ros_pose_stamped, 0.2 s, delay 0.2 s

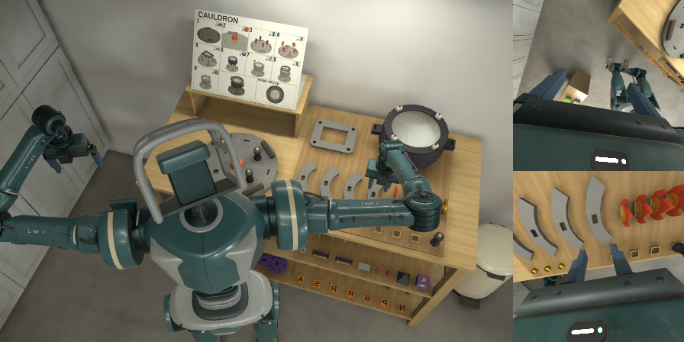R 275 -559 140, 0 1 -100, -38 -93 -1, 43. L 299 363 403, 0 0 -100, 0 -100 0, 110. Base. Camera -483 -111 1469, 55 -3 -84, -10 -99 -4
right_pose: {position: {x: 0.2748, y: -0.5586, z: 0.1399}, orientation: {x: -0.981, y: 0.193, z: 0.001, w: 0.004}}
right_gripper: {position: 0.0426}
left_pose: {position: {x: 0.2986, y: 0.3635, z: 0.4028}, orientation: {x: 1.000, y: 0.001, z: 0.000, w: 0.000}}
left_gripper: {position: 0.1100}
base: {forward: 0.0000, left: 0.0000, turn_left: 0.000}

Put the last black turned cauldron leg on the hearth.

right_pose: {position: {x: 0.2067, y: -0.6331, z: 0.1413}, orientation: {x: -0.981, y: 0.194, z: 0.002, w: 0.002}}
left_pose: {position: {x: 0.2987, y: 0.3636, z: 0.4027}, orientation: {x: 1.000, y: 0.001, z: 0.000, w: 0.000}}
